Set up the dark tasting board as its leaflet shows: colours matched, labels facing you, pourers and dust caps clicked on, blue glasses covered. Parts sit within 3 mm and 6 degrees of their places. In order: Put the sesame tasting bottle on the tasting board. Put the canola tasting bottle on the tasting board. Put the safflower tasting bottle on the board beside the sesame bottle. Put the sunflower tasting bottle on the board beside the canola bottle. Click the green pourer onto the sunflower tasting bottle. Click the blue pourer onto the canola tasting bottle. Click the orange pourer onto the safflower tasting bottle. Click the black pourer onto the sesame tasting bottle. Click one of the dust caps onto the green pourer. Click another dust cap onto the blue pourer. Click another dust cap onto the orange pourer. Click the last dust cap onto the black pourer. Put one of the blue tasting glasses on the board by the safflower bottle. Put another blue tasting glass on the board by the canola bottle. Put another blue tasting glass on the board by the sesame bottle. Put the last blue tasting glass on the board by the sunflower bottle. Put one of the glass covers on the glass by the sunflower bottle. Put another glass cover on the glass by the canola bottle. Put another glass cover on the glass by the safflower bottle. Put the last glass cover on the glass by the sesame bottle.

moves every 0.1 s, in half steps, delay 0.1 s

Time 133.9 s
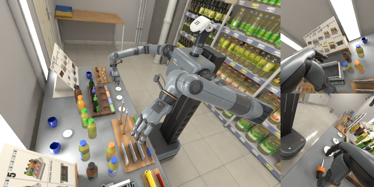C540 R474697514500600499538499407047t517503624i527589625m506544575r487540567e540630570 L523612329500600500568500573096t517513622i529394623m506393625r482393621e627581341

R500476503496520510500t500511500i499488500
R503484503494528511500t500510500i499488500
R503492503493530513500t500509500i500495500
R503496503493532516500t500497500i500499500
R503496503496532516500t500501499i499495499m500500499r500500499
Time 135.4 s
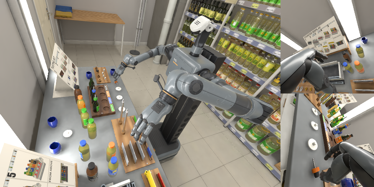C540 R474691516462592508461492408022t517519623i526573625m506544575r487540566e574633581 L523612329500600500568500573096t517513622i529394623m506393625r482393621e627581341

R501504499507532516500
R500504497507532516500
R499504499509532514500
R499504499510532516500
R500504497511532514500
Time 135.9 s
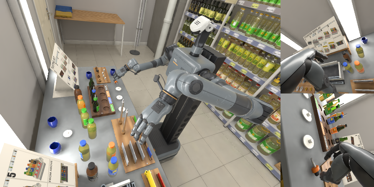C540 R474691517455585526436489424022t517520623i526573625m506544575r487540566e587654567 L523612329500600500568500573096t517513622i529394623m506393625r482393621e627581341

R500506497511532514500
R499506499513532513500
R499504499513532513500
R499504499513532510500
R497504497511528508500
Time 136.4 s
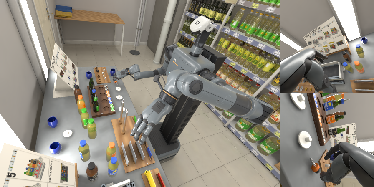C540 R474692517456576547418487445022t517520623i526573625m506544575r487540566e593668547 L523612329500600500568500573096t517513622i529394623m506393625r482393621e627581341

R497504497510522507500
R499502499507514504500
hold
R500500500501500501500
hold
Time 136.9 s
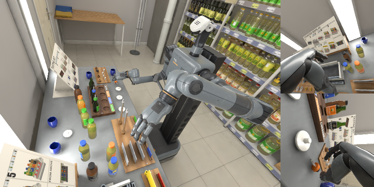C540 R474693517462571560410486459022t517520623i526573625m506544575r487540566e593672536 L523612328500600500568500573096t517513622i529394623m506393625r482393621e627581341

hold
R501502504500502500500
R501508507500504500500
R501514507
R500516506500502500500
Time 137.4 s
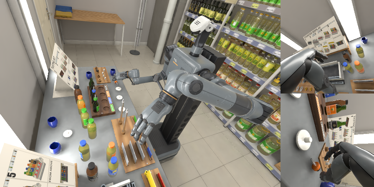C540 R474694518462570560410486460022t517520623i526573625m506544575r487540566e593672536 L523612328500600500568500573096t517513622i529394623m506393625r482393621e627581341

R501518504
R501518501
R500516500
R500514500
R500510500
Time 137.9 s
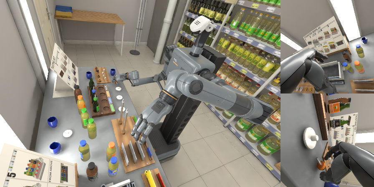C540 R474699518463570561409486460022t517520623i526573625m506544575r487540566e594672535 L523612328500600500568500573096t517513622i529394623m506393625r482393621e627581341

R500506500
hold
R500502500
Rt500502500i500498500
Rt500505500i500496500
hold
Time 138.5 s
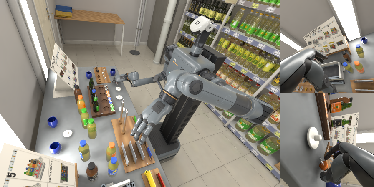C540 R474700518463570561409486460022t517520623i526573625m506544575r487540566e594672535 L523612328500600500568500573096t517513622i529394623m506393625r482393621e627581341

Rt500504500i500496500
Rt500504500i500496500
Rt500504500i500496500
Rt500504500i500496500
Rt500504500i500496500
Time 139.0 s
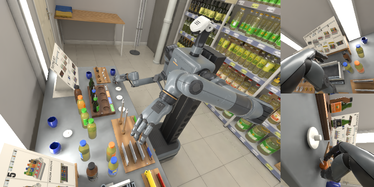C540 R474700518463570561409486460012t517526624i525566625m506544575r487540566e594672535 L523612328500600500568500573096t517513622i529394623m506393625r482393621e627581341

Rt500500499i500499500
Rt501504499i500496499m500500499
Rt501509498i499491497m500500497r500500497
Rt501511497i499489496
Ri499490497m500500497r500500497
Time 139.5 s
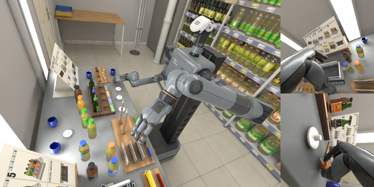C540 R474700518463570561409486460009t517528623i525564625m506544573r487540565e594672535 L523612329500600500568500573096t517513622i529394623m506393625r482393621e627581341

Rt502511497i499489497m500500497r500500497
Ri499490497m500500497r500500497
Rm500500497
Rm500500497r500500497
hold
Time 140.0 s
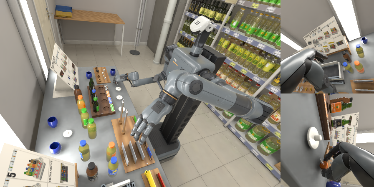C540 R474700518463570561409486460008t516529623i525564625m506544568r487540560e594672535 L523612329500600500568500573096t517513622i529394623m506393625r482393621e627581341

Rm500500497r500501497
hold
hold
Rm500501498r500501499
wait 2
R500486500499502501500
R500472500
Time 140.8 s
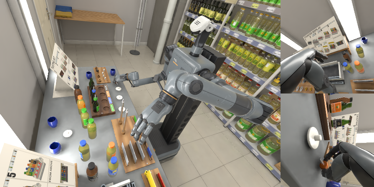C540 R474700518463570561409486460009t516529623i525564625m506545564r487542557e594672535 L523612329500600500568500573096t517513622i529394623m506393625r482393621e627581341

R499468501493504496500
R497472503484508490500
R497480503477510486500
R496490504473512485500e475504500
R496494504470512485500e472502506
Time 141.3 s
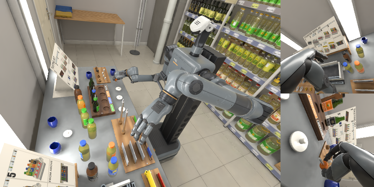C540 R474693519472580553406488468009t516529623i525564625m506545564r487542557e591673534 L523612328500600500568500573096t517513622i529394623m506393625r482393621e627581341

R497494506470512485500e473502507
R497494506469512486500t504510498i499489497r500501500
R497494506469512486500
R497496506469514486500
R499496507467512487500e483502492
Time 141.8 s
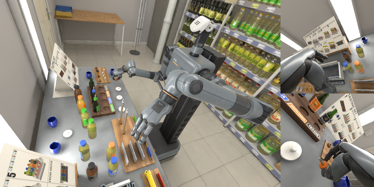C540 R474693519490596527401495484009t517528623i525563625m506545564r486543557e584674532 L523612328500600500568500573096t517513622i529394623m506393625r482393621e627581341

R500496506469512489500e486498509
R499496507469512489500e486496520
R499498507467514490500
R499500507467514490500
R500502506466512492500
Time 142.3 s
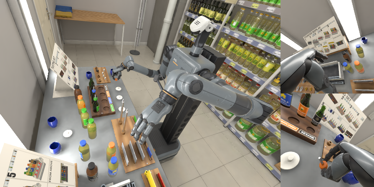C540 R474692520500600500400500495009t517528623i525563625m506545564r486543557e581674534 L523612329500600500568500573096t517513622i529394623m506393625r482393621e627581341

R500502506467512493500e500498508
R500504508467512493500e503494523
R500504508467512493500
R500504508466512494500
R500504506466512497500e510498504
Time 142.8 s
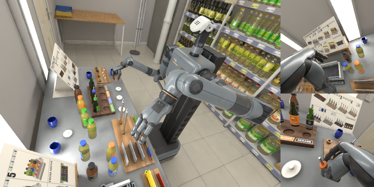C540 R474693521505594466401508506009t517528623i525563625m506545564r486543557e580674534 L523612329500600500568500573096t517513622i529394623m506393625r482393621e627581341

R501506504466514497500e516494518
R503506506466514497500
R503506506466512497500t501511497e516498507
R503506506467512499500e518494515
R503508506466512500500
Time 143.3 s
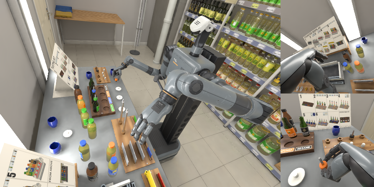C540 R474694521502578438402514514009t516529623i525563625m506545564r486543557e585673537 L523612329500600500568500573096t517513622i529394623m506393625r482393621e627581341

R501508504467512502500e518496504
R501510501476510502500e516494510
R503512503486506500500e513496510
R501508501e506498506
hold
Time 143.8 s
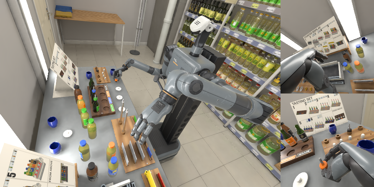C540 R475696521496565424403516519009t516529623i525563625m506545564r486543557e588672539 L523612329500600500568500573096t517513622i529394623m506393625r482393621e627581341

R500500500500500500500
hold
R500500500
R500504497
R500506497
R500508497
R500508497
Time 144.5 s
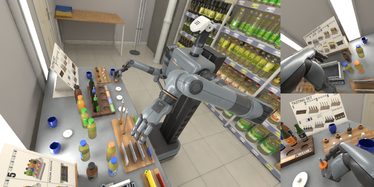C540 R475697521496565424403516519009t516529623i525563625m506545564r486543557e588672539 L523612329500600500568500573096t517513622i529394623m506393625r482393621e627581341

R499508499t504510498i499489496
R500508500
R500508500
R500506500
R500504500
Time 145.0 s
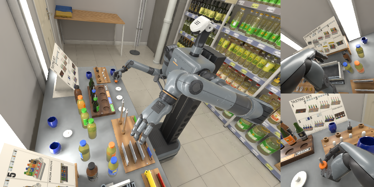C540 R474700520496565424403516518010t518528623i525563624m506545564r486543557e588672538 L523612329500600500568500573096t517513622i529394623m506393625r482393621e627581341

R500504500t502512497i499490497
hold
R500502500t501509498i499493498
Rt501503499i500497499
Rt500499500i500500499
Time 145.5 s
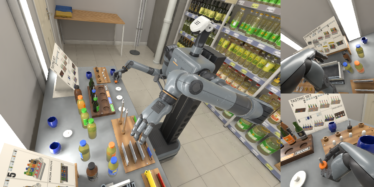C540 R474700520496565424403516519010t517528623i525563625m506545564r486543557e588672538 L523612329500600500568500573096t517513622i529394623m506393625r482393621e627581341

Rt501498500i500501500
Rt500498500i500502500
Rt500498500i500502500
Rt500495500i500505500m500500502r500499502
Rt500494500i501507500m500499505r500499505
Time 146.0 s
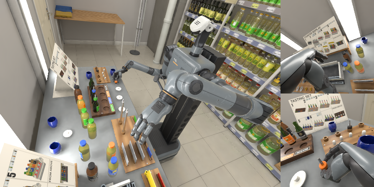C540 R474701520496565424403516519014t517525623i525565624m506545564r486543557e588672538 L523612329500600500568500573096t517513622i529394623m506393625r482393621e627581341

Rm500498507r500498506
Rm500499508r500498506
Rr500499505
Rm500500504
Rm500500502r500500502
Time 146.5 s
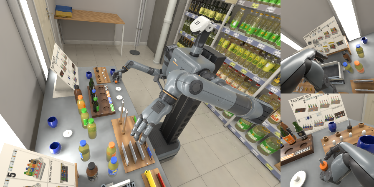C540 R474701520496565424403516519022t517519623i526572624m506544573r487540565e588672538 L523612329500600500568500573096t517513622i529394623m506393625r482393621e627581341

hold
Rr500500501
R501496501
R501476501
R500454500
R500444500
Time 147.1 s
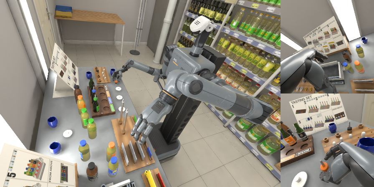C540 R474697520496565424403516519022t517519623i526572624m506544575r487540567e588672538 L523612329500600500568500573096t517513622i529394623m506393625r482393621e627581341

R500444500501500499500
R501460499513500499500
R500480497525500500500
R500488494531500500500
R500488494533500498500
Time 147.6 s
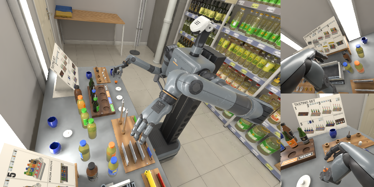C540 R474687520496574433403514521022t517519623i526572624m506544575r487540567e587671541 L523612329500600500568500573096t517513622i529394623m506393625r482393621e627581341

R500488497533500498500
R500488497533500498500
R500490494533500498500
R500490494534498500500
R499490496533500498500
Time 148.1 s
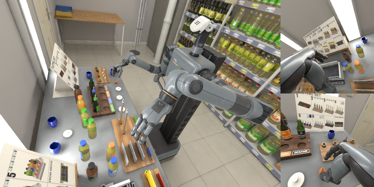C540 R475684520498592462403508524022t517519623i526572624m506544575r487540567e583669545 L523612329500600500568500573096t517513622i529394623m506393625r482393621e627581341

R499490496533500498500
R500492494533500498500
R500490494533500498500
R500490494533500498500
R500492497533500498500
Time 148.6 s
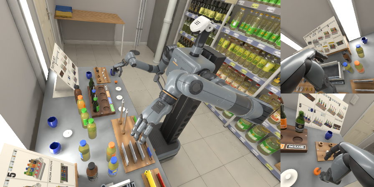C540 R474682520499599488403502526022t517519623i526572624m506544575r487540567e578668548 L523612329500600500568500573096t517513622i529394623m506393625r482393621e627581341

R500496497520500500500
hold
hold
hold
hold
hold
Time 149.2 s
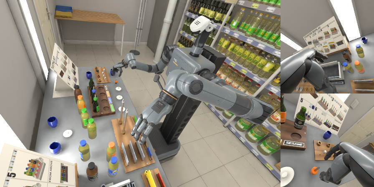C540 R474681520499600500403499526022t517519623i526572624m506544575r487540567e574667549 L523612329500600500568500573096t517513622i529394623m506393625r482393621e627581341

R500502500
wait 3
Rt500499500i500502501m500500501
Rt499493501i501511502m500501511
Rt499481501i502522501m500515534
Rt500473500i502525500m500538546
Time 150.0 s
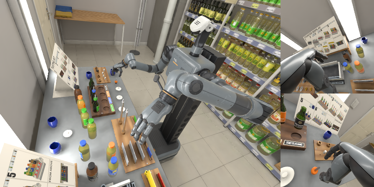C540 R474682520499600500403499526035t516512624i527583626m506545588r487540567e574667549 L523612328500600500568500573096t517513622i529394623m506393625r482393621e627581341

Rt501475497i502523497m500558537
Rm500545517
Rt500493498m500527502
Rm500512499
hold
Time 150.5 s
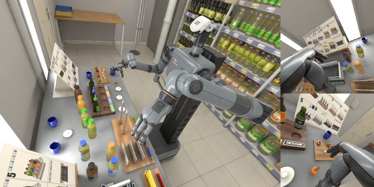C540 R474682520499600500403499526096t517487622i529605624m506603625r487540567e574667549 L523612329500600500568500573096t517513622i529394623m506393625r482393621e627581341

Rm500504500
hold
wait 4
R500500497501504499500t500511502i500495501m500495500
R500502497501510499500t500517502i499490501m500489500
R500506494500518500500t500517501i499489500m500488500
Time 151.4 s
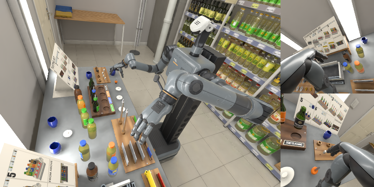C540 R474682519499600500404499528094t517492623i529602625m506604625r487540567e573668548 L523612329500600500568500573096t517513622i529394623m506393625r482393621e627581341

R500508494500526500500t500512500i499491499m500488500
R499510493499530499500t500511500i499492499m500488500
R499512493500532497500t500511500i499489500m500488500
R500514492501530499500t500510500i499487500m500488500
R499514493501528499500t500506500i499488500m500488500
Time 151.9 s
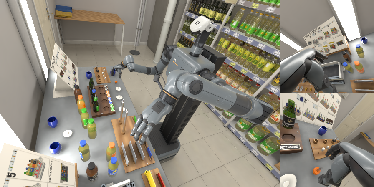C540 R474684517501600500414500552055t517513624i527585625m506585625r487540567e570671541 L523612329500600500568500573096t517513622i529394623m506393625r482393621e627581341

R500514494501520499500i499490500m500490500
R500512497500512500500t500502500i500495500m500495500
R500506500500506500500t500502500i500497500m500497500
Rt500503500
Rt500501500i500499500
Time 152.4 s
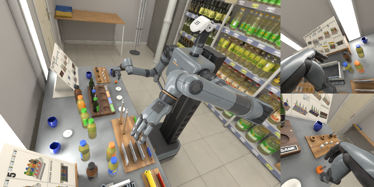C540 R474687517501600500422500563039t517518624i526574625m506574625r487540567e569672538 L523612328500600500568500573096t517513622i529394623m506393625r482393621e627581341

Rt500505499i500496499m500496499r500500498
R500500500t500501500i500499500m500499500r500499500
R501506501t500506499i500497499m500497499r500500499
R500512503t500499500i500502500m500502500r500500501
R500520503499500501500
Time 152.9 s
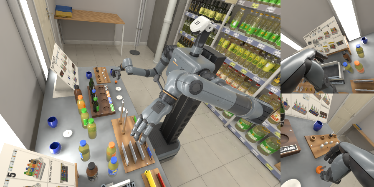C540 R474688517501600501422500563031t517523623i526571624m506571624r487540566e569672538 L523612328500600500568500573096t517513622i529394623m506393625r482393621e627581341

R501528501i500502501m500502501
R501532501
R500530500
R500526500
R500522500e506498508
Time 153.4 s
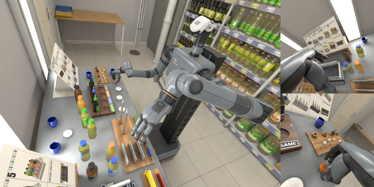C540 R474695517500600500422500563035t517521623i526573625m506573625r487540567e572672538 L523612329500600500568500573096t517513622i529394623m506393625r482393621e627581341

R501514501
R500508500t500502501i500497500m500497500
R500506500t500505501i499494500m500494500
R500504500t500505500
Rt500506500i499494500m500494500
